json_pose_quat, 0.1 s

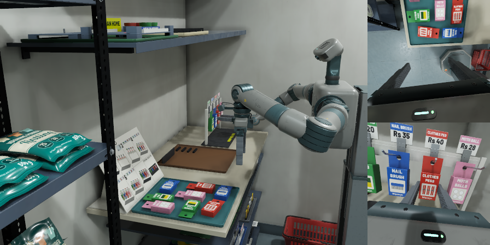R 700 -648 137, 100 -8 2, -8 -100 0, 57. L 443 459 268, 0 0 -100, 0 -100 0, 128. Base. Camera 333 1854 788, 23 -94 -26, -97 -24 -2
{"right": {"position": [0.700, -0.648, 0.137], "rotation": [0.032, 0.700, -0.028, 0.713], "gripper": 0.057}, "left": {"position": [0.443, 0.459, 0.268], "rotation": [0.000, -1.000, -0.001, 0.001], "gripper": 0.128}, "base": [0.000, 0.000, 0.000]}

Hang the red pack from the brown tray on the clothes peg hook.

{"right": {"gripper": 0.072}, "left": {"position": [0.443, 0.458, 0.268], "rotation": [-0.001, -1.000, -0.001, 0.001]}}
